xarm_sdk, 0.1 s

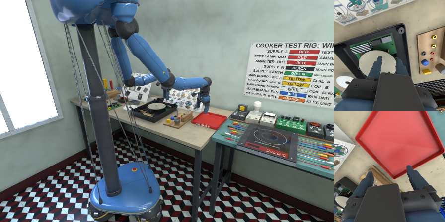R 615 -112 108, 0 16 -99, 2 -99 -16, 94. L 443 200 134, -4 -4 -100, 9 -99 4, 41. Base. Camera -93 -1169 612, 34 86 -38, 93 -37 -2
right.set_servo_cartesian([615.2, -111.9, 107.9, -170.8, -0.3, 1.4])
right.set_gripper_position(850)
left.set_servo_cartesian([443.4, 200.4, 134.2, 177.8, 2.7, 5.3])
left.set_gripper_position(366)
base.move(0.0, 0.0, 0.0)

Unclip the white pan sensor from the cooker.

right.set_servo_cartesian([614.4, -112.3, 108.6, -170.8, -0.4, 1.4])
left.set_servo_cartesian([401.0, 213.4, 133.7, 179.0, 1.3, 8.7])
